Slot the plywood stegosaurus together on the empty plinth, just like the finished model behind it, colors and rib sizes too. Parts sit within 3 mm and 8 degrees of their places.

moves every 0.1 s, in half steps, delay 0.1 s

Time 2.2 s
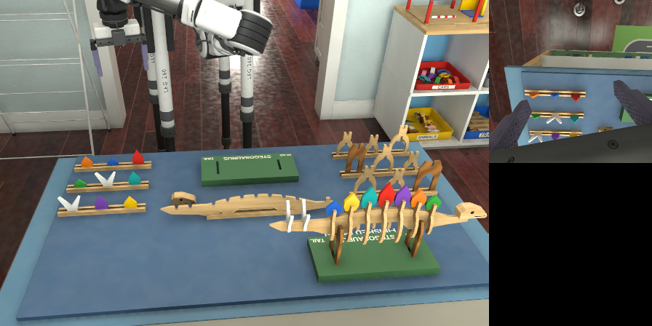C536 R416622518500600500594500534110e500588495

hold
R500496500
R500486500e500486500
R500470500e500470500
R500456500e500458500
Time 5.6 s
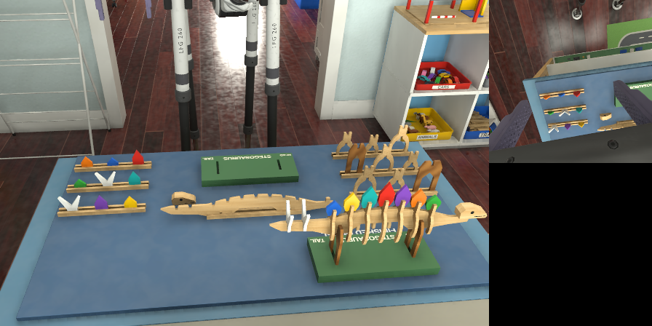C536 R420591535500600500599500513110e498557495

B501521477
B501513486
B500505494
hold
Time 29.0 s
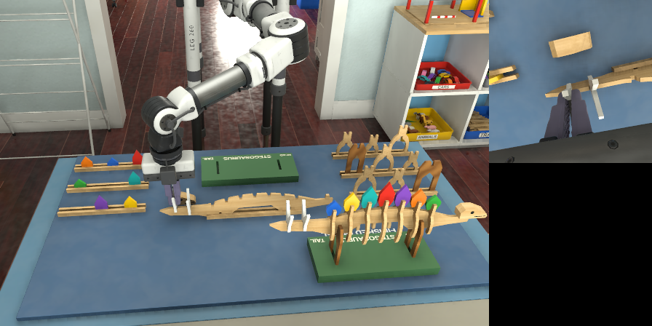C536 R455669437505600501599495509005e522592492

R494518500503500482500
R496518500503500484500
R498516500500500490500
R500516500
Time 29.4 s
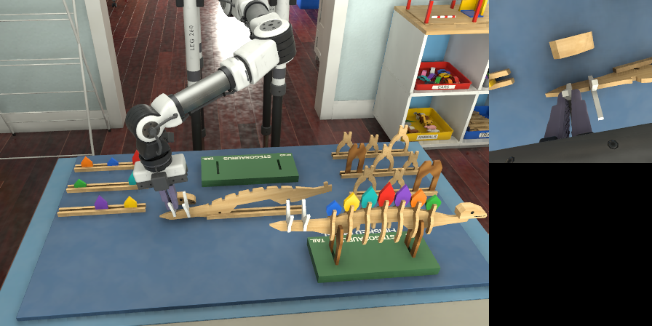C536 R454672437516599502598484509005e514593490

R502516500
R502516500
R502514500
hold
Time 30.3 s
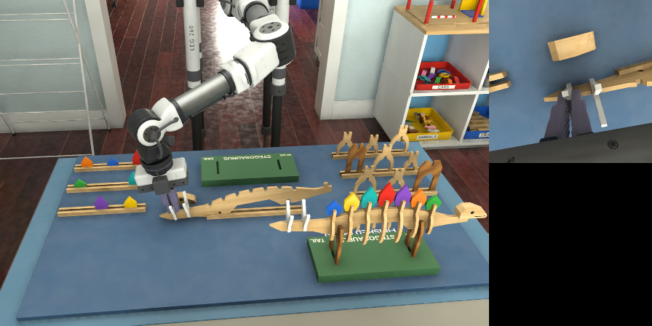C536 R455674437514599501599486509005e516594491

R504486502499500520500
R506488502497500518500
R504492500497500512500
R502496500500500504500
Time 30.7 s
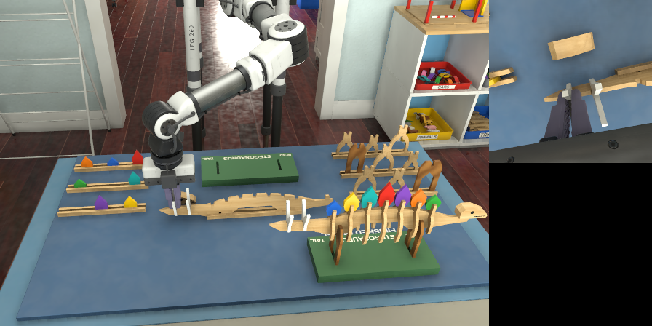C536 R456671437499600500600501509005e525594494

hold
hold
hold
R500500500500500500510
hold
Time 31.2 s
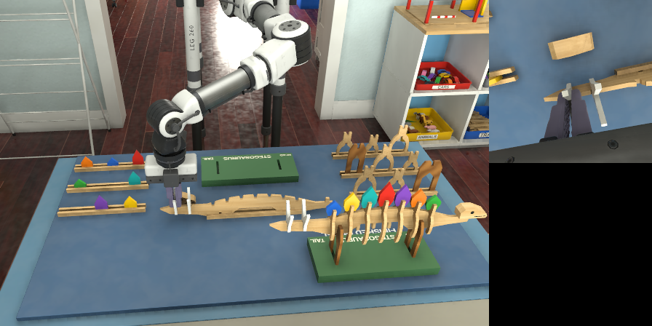C536 R456670437499600500600501509005e525594494

hold
hold
hold
hold
R500496500
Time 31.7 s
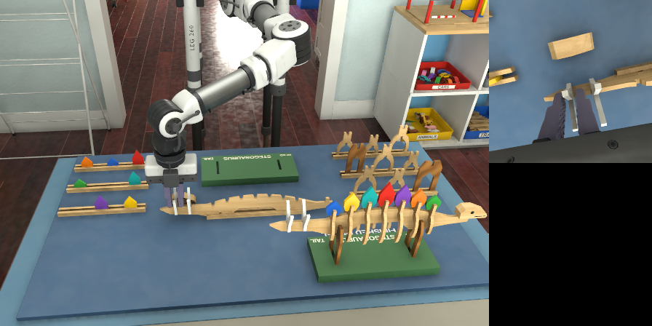C536 R456670437499600500600501509015e525594494

R500480500
R500460498
R502452498
R506458502500498500500
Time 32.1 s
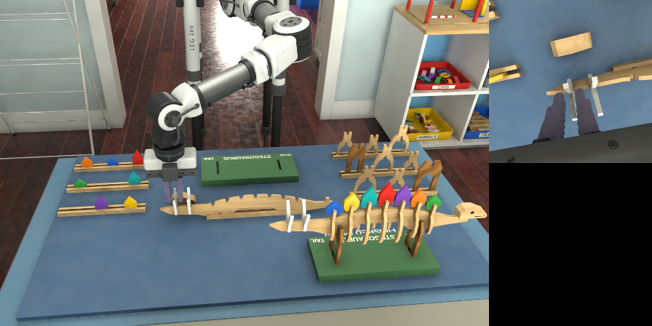C536 R456664437499600500600501509015e526590494

R522468509500492500500e524488509
R543476518500486500511
R571484527500476500500
R589486534502468500500
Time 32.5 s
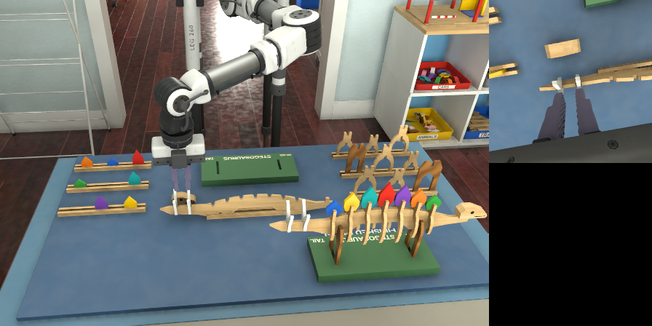C536 R465658441499600499598501519015e535587498

R597488536502466500500
R597490536500464500500
R595494536500464500500
R591494534502462500500
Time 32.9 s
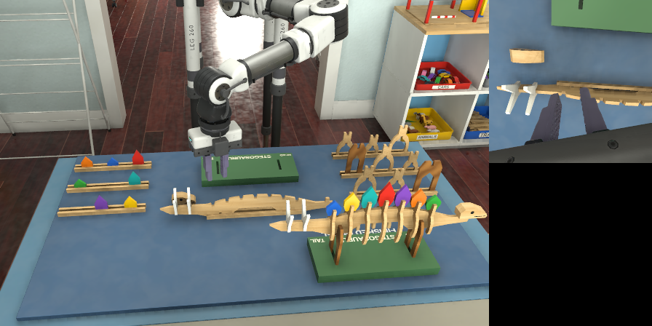C536 R485656448499600499590501544026e552584509

R589494532502462500500
R587494532502464500500
R587494534500464500500
R585494532500464498500
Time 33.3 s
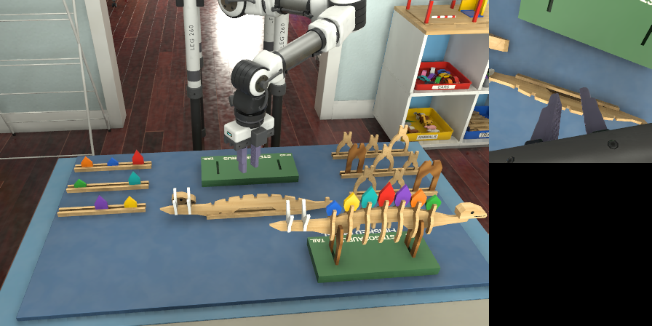C536 R504655455499600499574501567026e564582522

R585494532500462498500
R585494532502462500500
R585494532502464500500
R587494532500464500500
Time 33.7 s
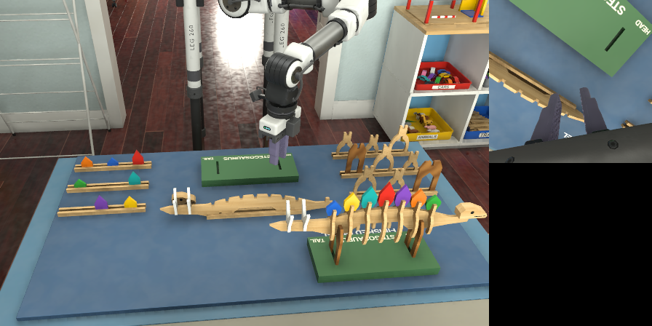C536 R522653462499600500554501584026e573580536

R587496534500464500500
R587496534502464500500
R589496532502462500500
R593496534500462498500e521500567
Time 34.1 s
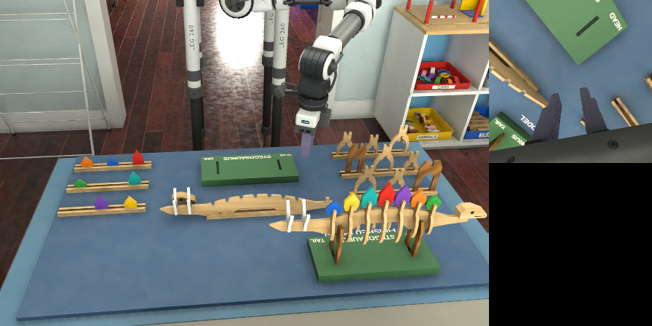C536 R541653468499600500529500596026e579578549

R597496536500464498500
R597496536500466500500
R595498534500466500500
R587502534500470500500
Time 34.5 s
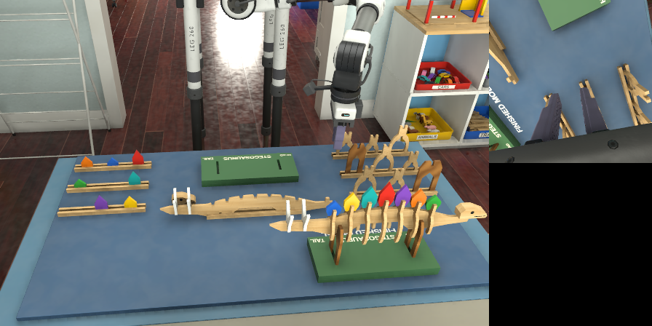C536 R561652476500600500503500600026e582578563

R567506525502478498500
R543510516502486498500
R520508507500494500500
R508502502
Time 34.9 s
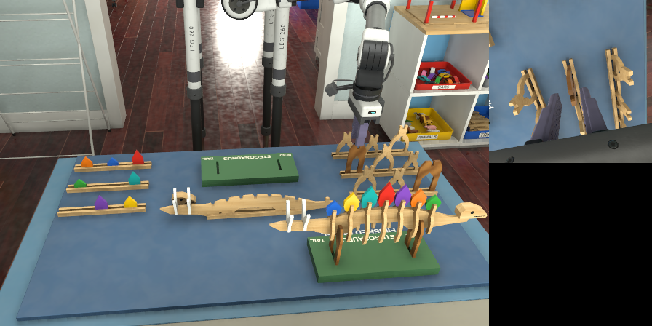C536 R571653480500600500491500600026e583579568

hold
hold
R500514500
R504526498
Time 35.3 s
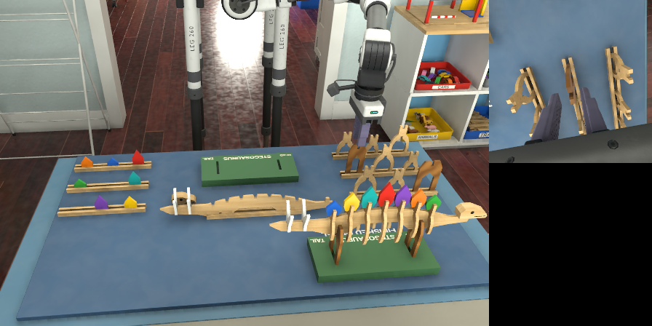C536 R572654480500600500492500600026e583579568

R504534498
R502536500
R500534502
R498528500
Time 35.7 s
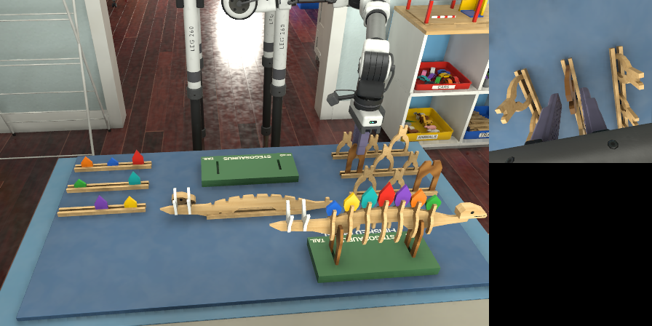C536 R572661480500600500492500600026e583583568

R500516498
hold
hold
R500500502500500500474
hold
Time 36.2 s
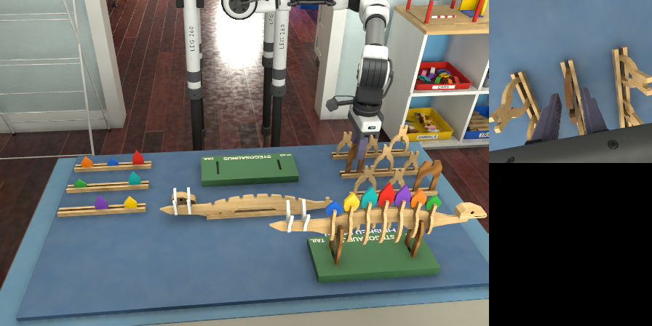C536 R572663479500600500492500600026e583584567

R500500500
hold
hold
hold
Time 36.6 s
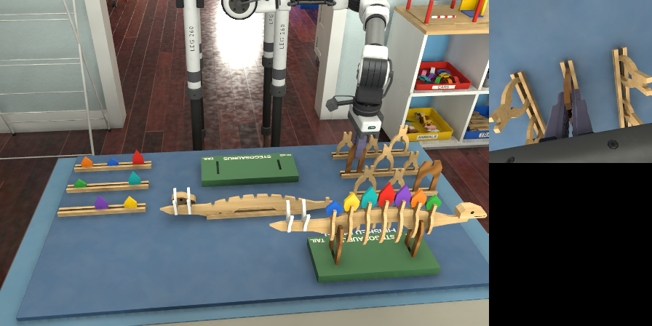C536 R572663480500600500492500600006e583584567

hold
hold
R500484500
R498470500500502500500
R486468501500512500500
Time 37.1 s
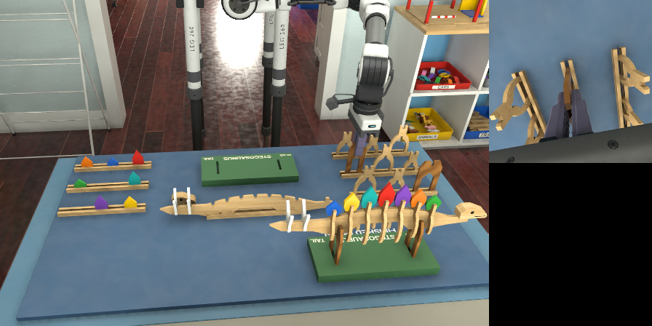C536 R572660480500600500492500600006e583582567

R472478503498524500500
R462486504500532500500
R458490504500534500500
R456492504500536500500
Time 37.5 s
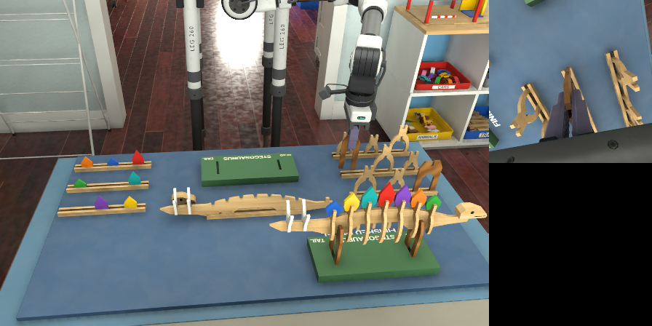C536 R565657480500600500513500599006e583580568

R458494504500536500500
R460496504500538500500
R460498504500538502500
R460498504500536502500
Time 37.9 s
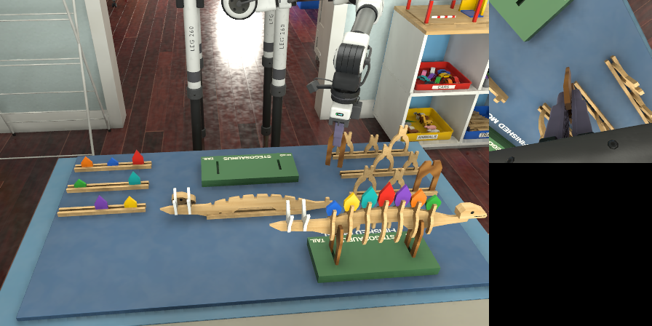C536 R556656481500600499539501592006e583579567

R462498504502536500500
R464498502500536500500
R462498502500538500500
R462498504500538500500
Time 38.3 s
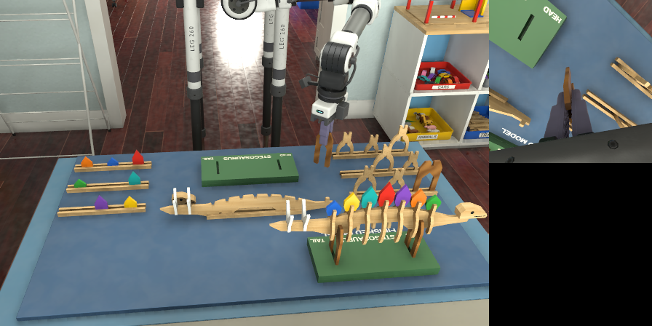C536 R548656482500600500562501578006e583579564

R462498504500536500500
R462498504500536500500
R462498504500536500500
R462498504500536500500
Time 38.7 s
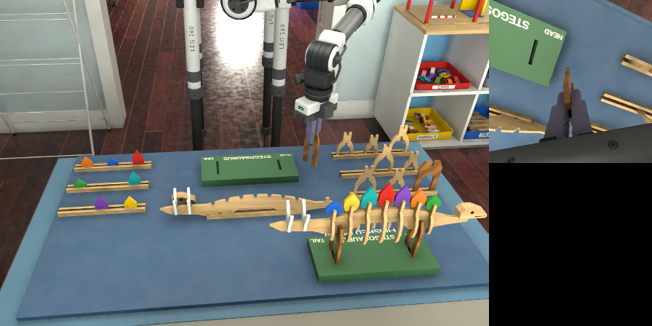C536 R540655483500600500581500558006e582579562

R462498504500536500500
R460498504500538500500
R458500504500538500500
R456500504500536500500e497508480
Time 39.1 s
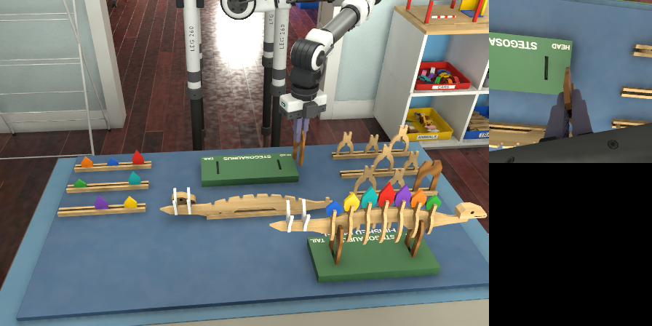C536 R532655484500600500594500534006e581578558

R454498504500536502500
R458500504500532502500
R464500504500528500500
R478500503500516500500
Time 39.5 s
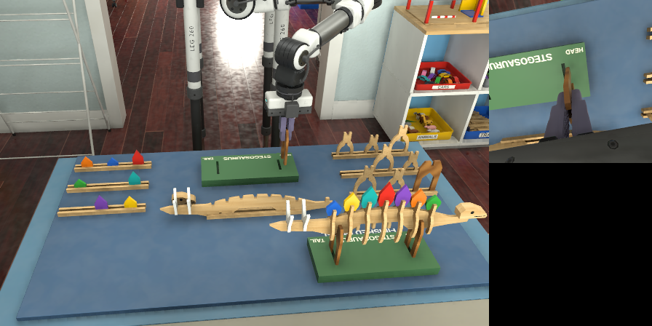C536 R523655485500600500599500511006e580580554

hold
hold
hold
R504512500500500508500
R506522502499500514500
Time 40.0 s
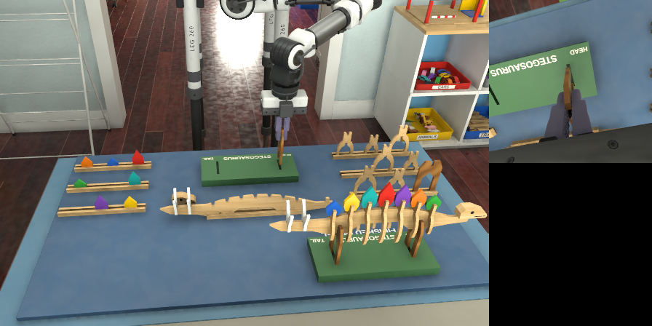C536 R522655485499600500600501509006e580580553

R506520502499500512500
R504510500
R502504500
R504502500
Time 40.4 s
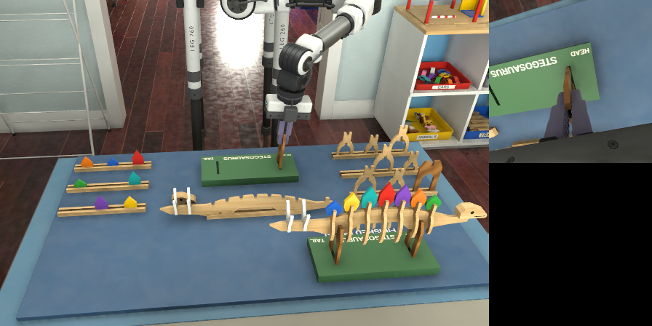C536 R523658486492600499599508508006e582584557

R508502500
R508504500
R502504500500500496500
R496506500500500490500
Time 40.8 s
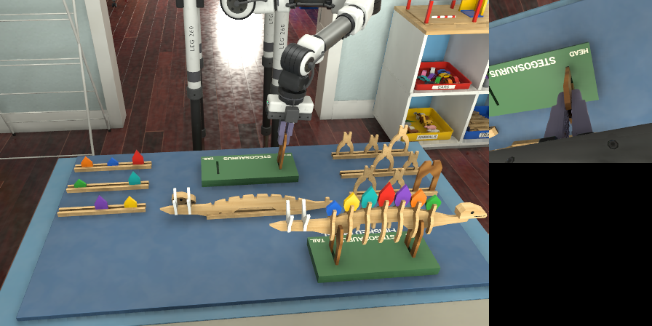C536 R523659486491600499599509509006e582584557

R494510500501500488500
R492512500500500490500
R494512500500500492500
R496514500
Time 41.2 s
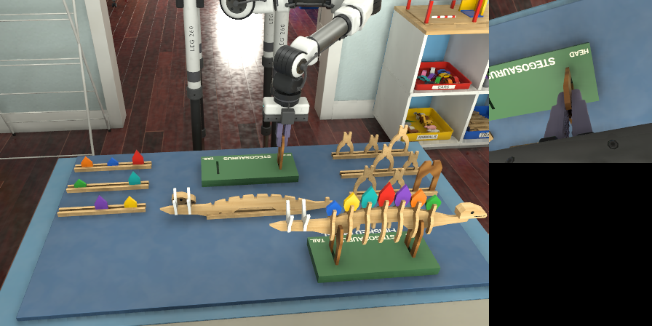C536 R522660485499600499600501509006e580583553

R498510500500500498500
hold
hold
R500502500
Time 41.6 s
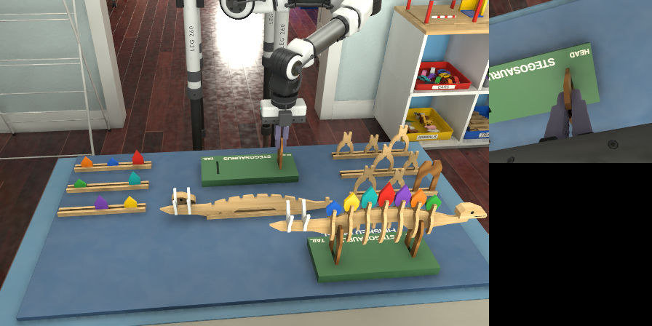C536 R522661485500600500600500509006e580583552

R500500500500500500510
hold
hold
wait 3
R500496500
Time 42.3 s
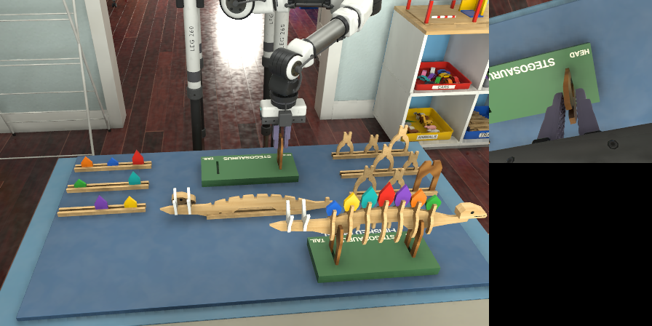C536 R522661485500600500600500509016e580583552

R500478500
R500458500
R502450500500498500500
R508454496500494500510
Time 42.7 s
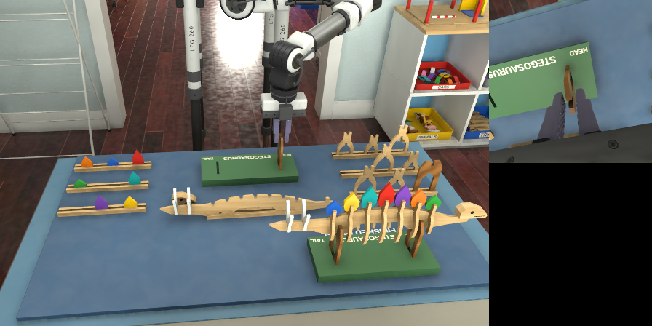C536 R522654486500600500600500509016e580579553

R530464489500486500500
R557474484500476500500
R575484481500468500500
R581492479500464500500
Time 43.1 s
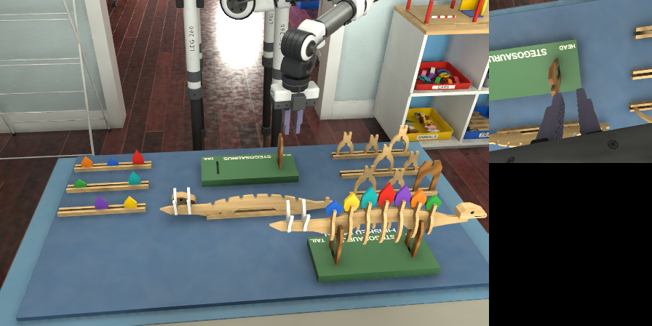C536 R532648483500600500597500525026e581576558

R581498479500462500500
R579500479500462500500
R577502479500462500500
R573502481500462500500
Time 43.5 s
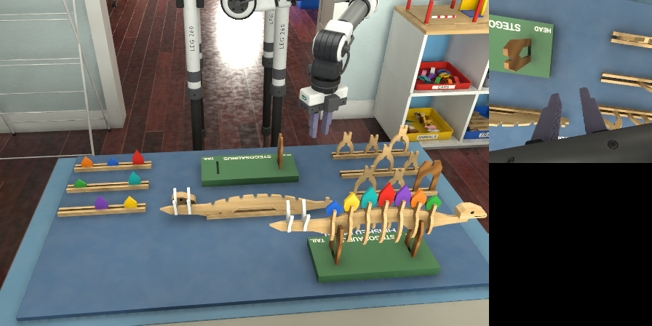C536 R549648478500600500586500550026e582576562

R571504481500462498500
R571504481500462498500
R571504481500464498500
R571504483500464500500
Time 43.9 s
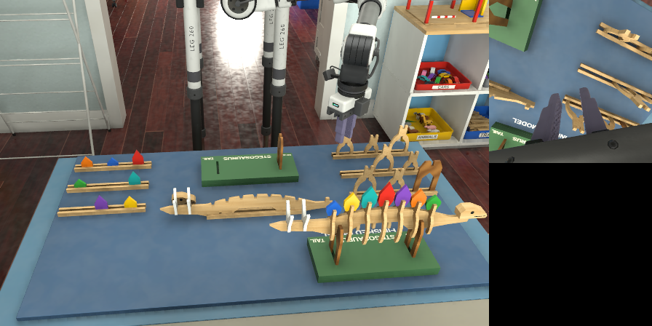C536 R564648474500600500569500572026e582577562

R571504483500462500500
R571504481500462500500
R571504481500462498500
R571506481500462498500
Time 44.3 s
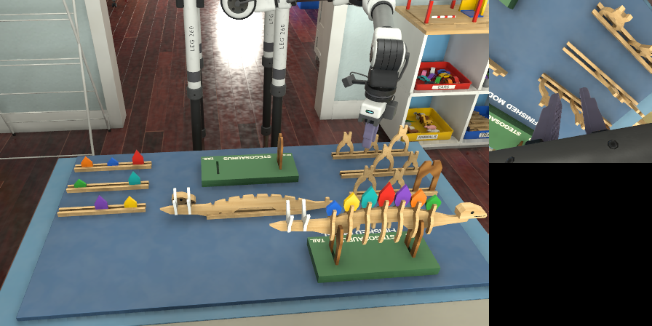C536 R579649470500600500546500589026e582578560

R573506481500462498500
R575506481500464498500
R577504479498464498500
R579504479498462500500
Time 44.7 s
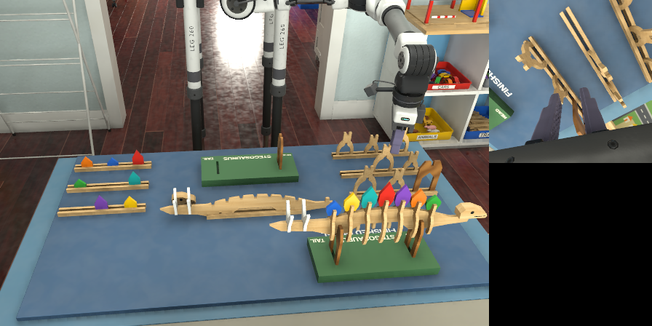C536 R595650466500600500521500598026e581581555

R581506477500462500500
R581508477500466498500
R569506483500474498500
R549504488500480498500
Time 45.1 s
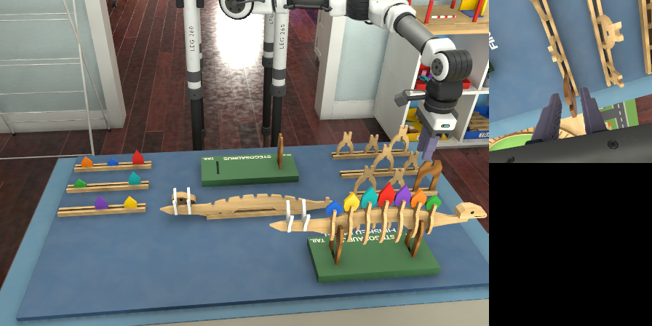C536 R611652461499600500496500600026e578585545

R526502493
hold
hold
hold
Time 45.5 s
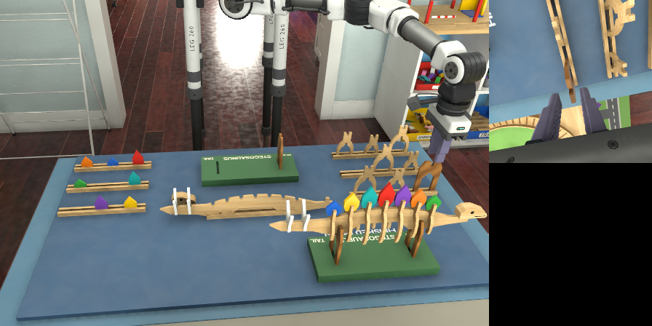C536 R614652461500600500492500600026e577585543

R498514500498500500500
R496530498
R496540500498500502500
R498542500
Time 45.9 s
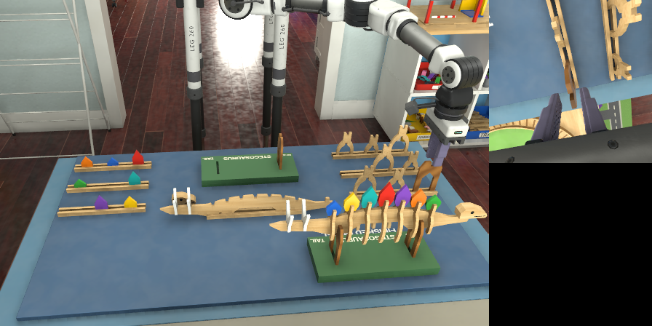C536 R613657460499600499491501600026e577588543

R500538500
R500530500
R500518500
hold
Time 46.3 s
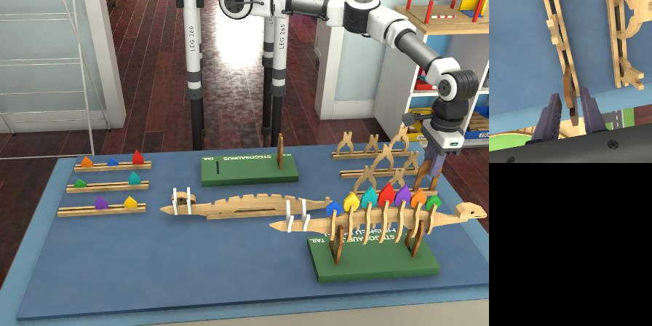C536 R613663460499600499491501600026e577591543

hold
R500500500500500500474
hold
hold
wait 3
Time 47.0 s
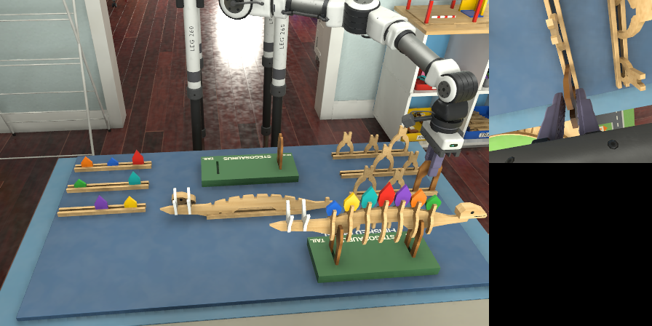C536 R614663461499600499491501600006e577592543

hold
hold
R500478498
R498454498500504500500
R494424500500512500500
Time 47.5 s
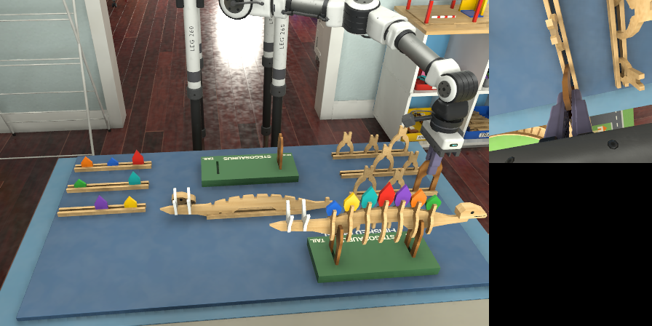C536 R614661460499600500492500600006e577589543

R488408501500518500500
R476398505500522500500
R462402506500526500500
R444410508500528500500
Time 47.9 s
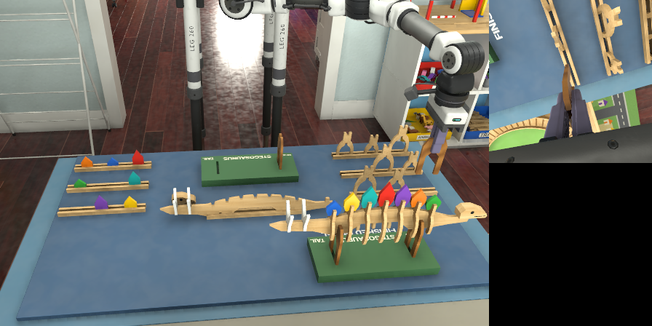C536 R610641461500600499506501600006e578578547

R427424511500528502500
R413440512500530502500
R403456516502530502500
R395470516502530500500
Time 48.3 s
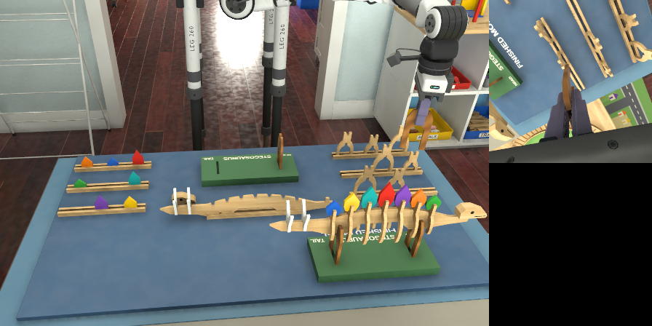C536 R593626464500600499527501596006e578569554

R393482516500530500500
R391492515500532502500
R391502515500534502500
R389508515500534502500
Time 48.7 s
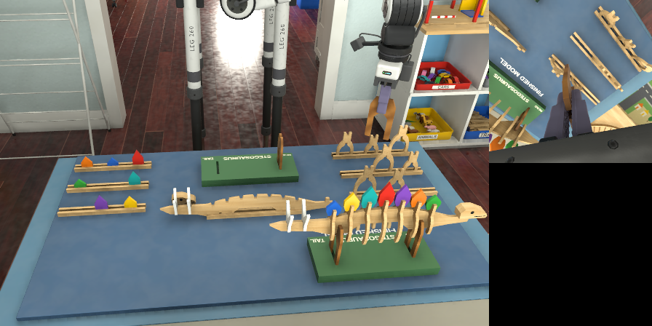C536 R571623467500600499549501587006e578566558

R391512515502532502500
R391516515502532502500
R393520516500534502500
R393522516500534500500
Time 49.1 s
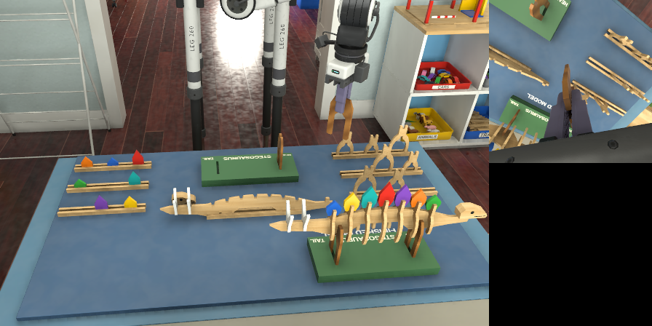C536 R548626471500600500568500573006e578566556

R393524516500532500500
R393524517500532500500
R395526518500532502500
R395528516500532502500
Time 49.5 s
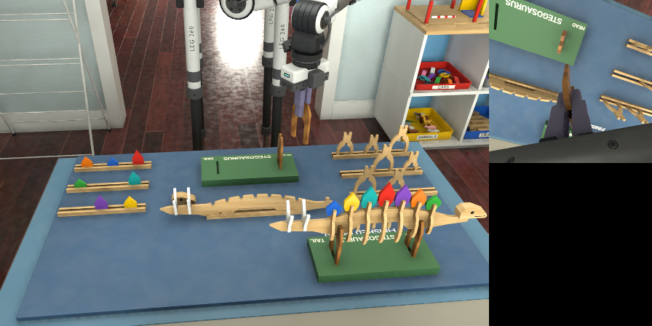C536 R526631474500600499584500555006e576567548

R395530516500532500500
R395532516500530500500
R397536516500528500500
R399540516500528502500
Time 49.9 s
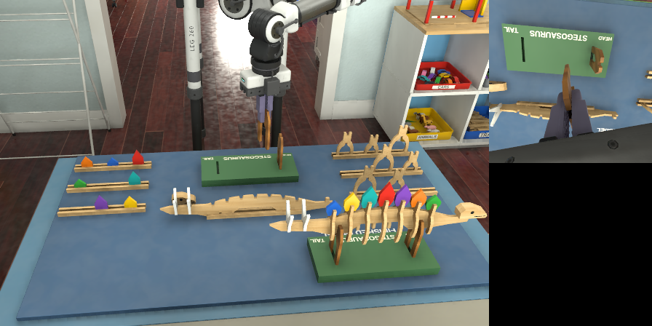C536 R504637478500600499594500534006e571570535

R403544516500528502500
R413552514500526500500
R427558513500522500500
R452552508500516500500
